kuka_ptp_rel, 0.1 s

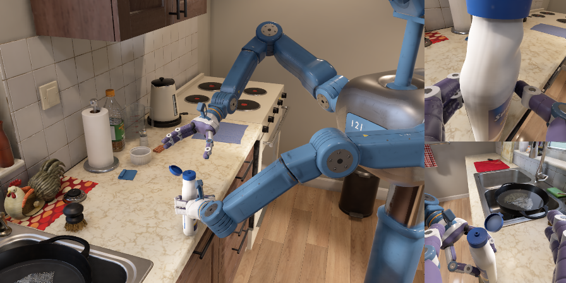R joints 158 60 121 108 -15 -93, 613 -272 1176, 80 49 -35, 52 -85 0, 126, tips 0 -76 145, 12 74 147, -12 74 147. L joints 96 -24 44 88 -63 -36, 623 -223 1024, -5 -94 -34, -100 5 1, 45, tips 0 32 145, 12 -29 146, -12 -32 146. Torso joints 833. Camera 1001 684 1688, -40 -81 -43, -90 44 1

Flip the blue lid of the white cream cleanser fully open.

R: PTP_REL {A1 -0.08, A2 -0.13, A3 -0.05, A4 -0.18, A5 -0.10, A6 0.26}
L: PTP_REL {A1 -0.08, A2 0.02, A3 -0.13, A4 -0.07, A5 0.00, A6 0.08}
L: GRIP(56.2)
L: SET_thumb({thumb_x 0.0, thumb_y 5.7, thumb_z 0.2})
L: SET_index({index_x 0.0, index_y -6.4, index_z 0.1})
L: SET_middle({middle_x 0.0, middle_y -5.4, middle_z 0.1})
